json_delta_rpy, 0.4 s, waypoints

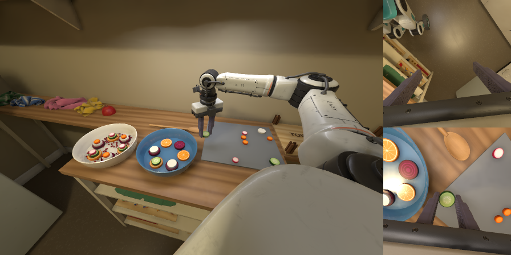R 437 -436 940, 0 -1 -100, -31 -95 1, 39. L 304 447 1235, 0 0 -100, 0 100 0, 128. Base. Head -43 38. Camera 133 -59 1346, 58 -54 -61, -68 -73 0

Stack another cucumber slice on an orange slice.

{"right": {"position": {"x": 17.2, "y": 131.3, "z": -2.1}, "rotation": {"roll": 0.4, "pitch": 0.1, "yaw": 0.0}, "grip": 0.30}, "left": {"position": {"x": 0.1, "y": 0.1, "z": 0.1}}, "head": {"pan": 0.1, "tilt": 0.0}}
